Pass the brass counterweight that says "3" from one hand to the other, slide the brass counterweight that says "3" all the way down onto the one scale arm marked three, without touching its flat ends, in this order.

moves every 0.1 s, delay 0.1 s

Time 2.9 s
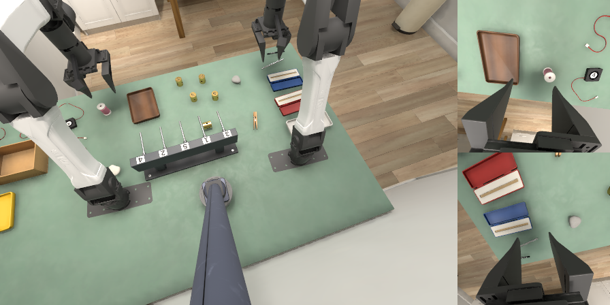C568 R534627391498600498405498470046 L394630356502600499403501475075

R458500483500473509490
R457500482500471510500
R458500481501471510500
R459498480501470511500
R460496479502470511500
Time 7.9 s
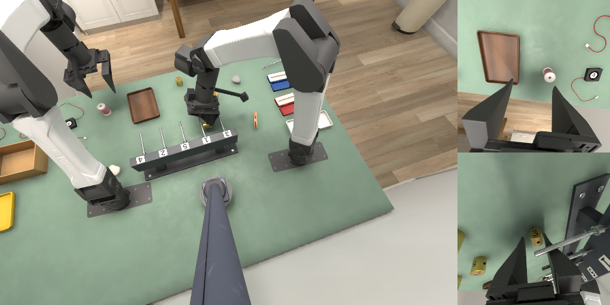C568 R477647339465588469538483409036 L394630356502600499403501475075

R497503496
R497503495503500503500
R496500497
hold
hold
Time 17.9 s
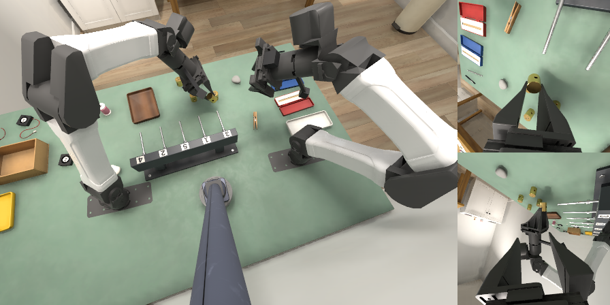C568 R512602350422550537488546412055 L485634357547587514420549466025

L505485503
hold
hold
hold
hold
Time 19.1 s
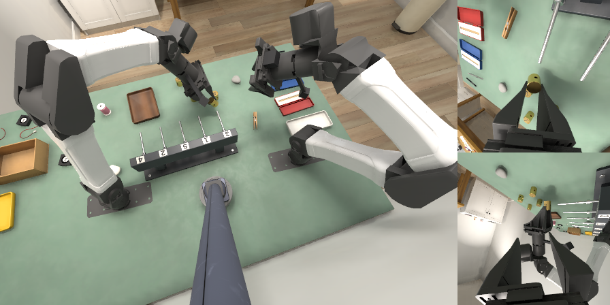C568 R512602350422550537488546412055 L487635353546587517419549468025

L509487493
L508487496
hold
hold
hold
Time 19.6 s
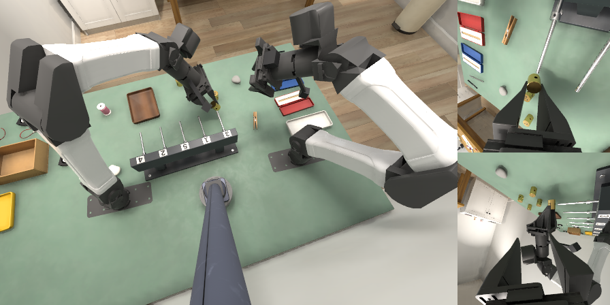C568 R512602350422550537488546412055 L489635350547586519420550468025

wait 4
L504487498
L504487497
L504487495504499497500
L505487494
L506487493
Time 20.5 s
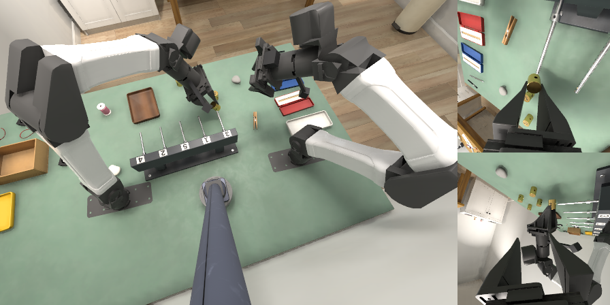C568 R512602350422550537488546412055 L489635350547586519420550468025

L507488493
L507488493
L507489492503499497500
L507489491
L507489491
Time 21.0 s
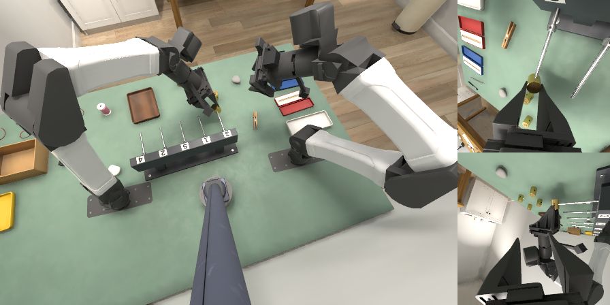C568 R512602350422550537488546412055 L490635347547586519420550468025

L506489493
hold
L504489498503499497500
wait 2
L505490495502500497500
L506490489500501497500
L508491482499502497500
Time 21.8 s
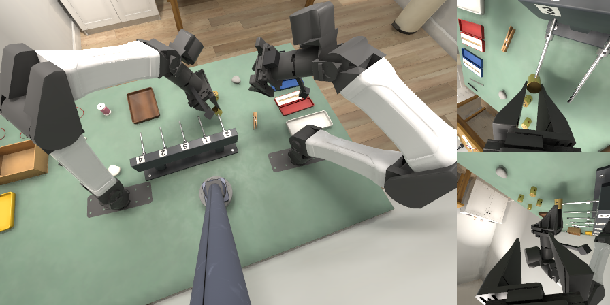C568 R512602350422550537488546412055 L490635345547586519420550468025

L509492475498503497500
L510493468497503497500
L511493464496503497500
L511493462
L512493459
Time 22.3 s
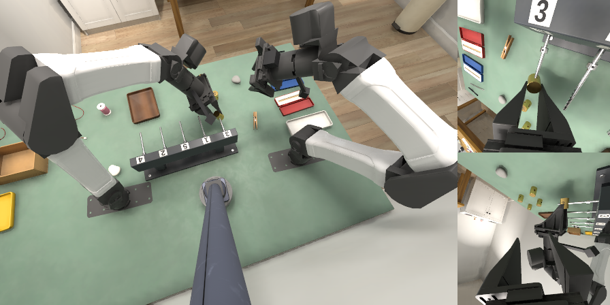C568 R512602350422550537488546412055 L492635339547586517419550469025

L512493457496502497500
L512494459
L510494462
L509494465
L508494469
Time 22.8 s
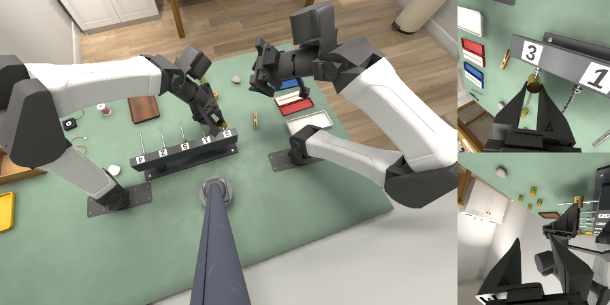C568 R512601350422550537488546412055 L495635330548586517419550469025

L507494471
L507494471
hold
hold
hold
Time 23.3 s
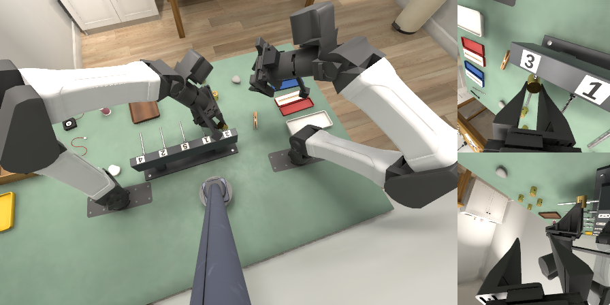C568 R512601350422550537488546412055 L496634329547586521420551468025

hold
L504497483496503498500
L501498493498501499526
L501499495499501499500
hold
L499499498
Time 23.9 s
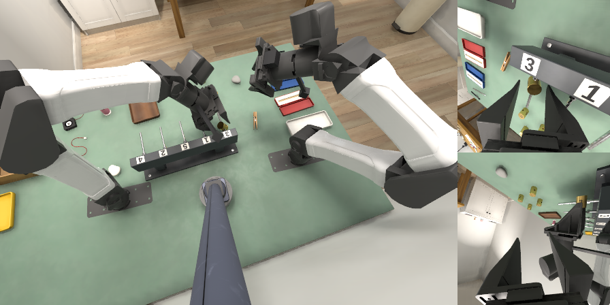C568 R512601350422550537488546412055 L496634329547586520420551468051

L499498498
L498492497
L495484497500500499500
L490474496501501498500
L486463496
L482454498
L480451501
L481455503502501497500
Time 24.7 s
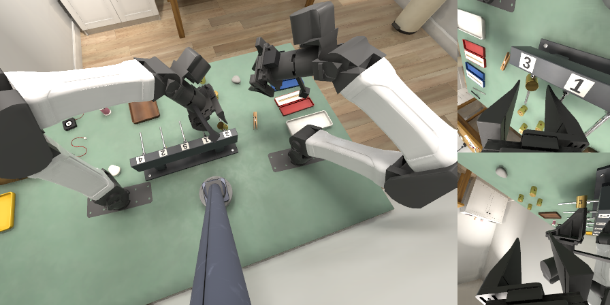C568 R512601350422550537488546412055 L493630328546586520420550468051

L482463501
L486474498
hold
hold
hold
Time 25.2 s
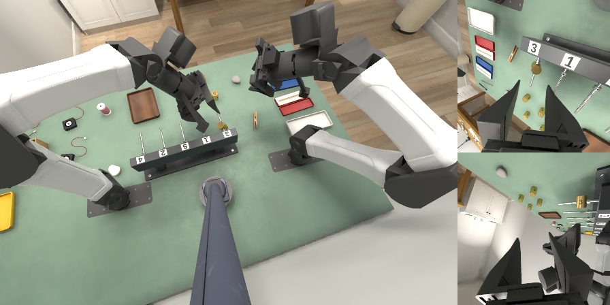C568 R512601350422550537488546412055 L488621329547586522421552468051

hold
hold
hold
hold
hold
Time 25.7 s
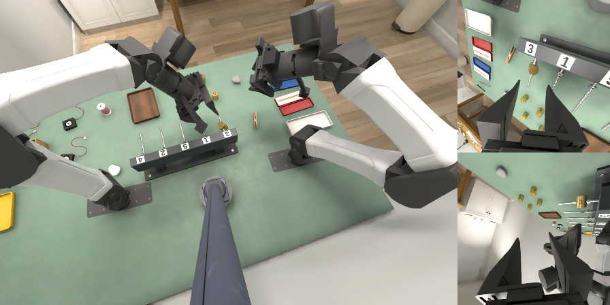C568 R512601350422550537488546412055 L487621328546586520420550468051

hold
hold
hold
hold
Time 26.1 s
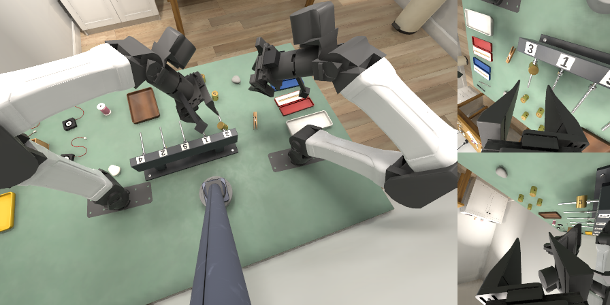C568 R512601350422550537488546412055 L487621328546586520420550468051

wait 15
L500487501
done
